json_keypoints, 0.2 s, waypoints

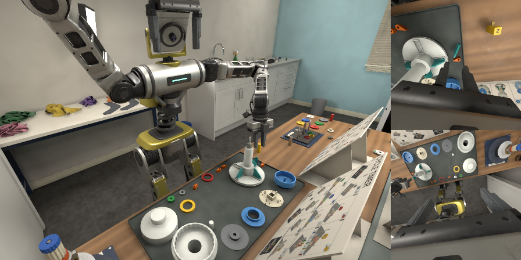R 310 -142 560, 0 0 -100, 0 -100 0, 110. L 340 271 113, 14 -5 -99, 36 93 0, 30. Base. Camera 728 -448 578, -69 58 -44, 66 75 -3
{"right": {"points": [310.3, -142.5, 680.2, 310.3, -77.5, 560.2, 310.3, -207.5, 560.2]}, "left": {"points": [323.6, 277.4, 232.2, 348.7, 294.4, 113.4, 330.9, 247.9, 113.4]}, "base": [0.0, 0.0, 0.000]}

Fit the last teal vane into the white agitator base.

{"right": {"points": [310.2, -142.3, 680.3, 310.2, -77.4, 560.2, 310.2, -207.4, 560.3]}, "left": {"points": [316.1, 283.6, 224.1, 343.7, 296.2, 105.4, 318.5, 253.3, 105.4]}, "base": [-0.2, 0.0, 0.000]}
